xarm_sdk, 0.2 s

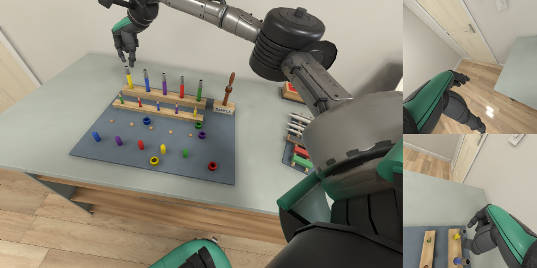R 724 -138 940, -6 12 -99, 94 34 -1, 14, tips 15 26 125, 15 67 126, 6 44 75, -10 40 67, -21 39 60. L 484 288 1290, 0 0 -100, -95 -30 0, 96, tips 15 12 123, 21 -106 124, 4 -106 125, -13 -107 122, -28 -104 102. Base. Head -32 39. Camera 166 -46 1209, 50 -42 -76, -52 -84 12
right.set_servo_cartesian([724.5, -138.1, 939.7, -179.3, -7.9, 110.0])
right.set_gripper_position(126)
right.move_thumb(15.3, 26.1, 124.7)
right.move_index(15.0, 67.0, 125.5)
right.move_middle(6.1, 43.6, 74.8)
right.move_ring(-10.1, 40.1, 66.5)
right.move_little(-21.0, 39.2, 59.7)
left.set_servo_cartesian([484.4, 287.5, 1289.5, -179.9, 0.0, -72.6])
left.set_gripper_position(850)
left.move_thumb(15.1, 12.0, 123.1)
left.move_index(21.1, -105.7, 124.2)
left.move_middle(4.0, -106.2, 125.3)
left.move_ring(-12.5, -106.9, 121.5)
left.move_little(-28.1, -104.4, 102.2)
base.move(0.0, 0.0, 0.0)
head.move(-32.4, 39.1)

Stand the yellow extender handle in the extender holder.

right.set_servo_cartesian([727.2, -135.9, 932.2, -179.6, -8.2, 110.1])
right.move_thumb(15.3, 27.0, 124.2)
right.move_index(14.7, 67.2, 125.5)
right.move_middle(6.0, 44.4, 74.3)
right.move_ring(-10.2, 39.5, 66.0)
right.move_little(-21.4, 39.2, 59.6)
head.move(-32.4, 39.0)
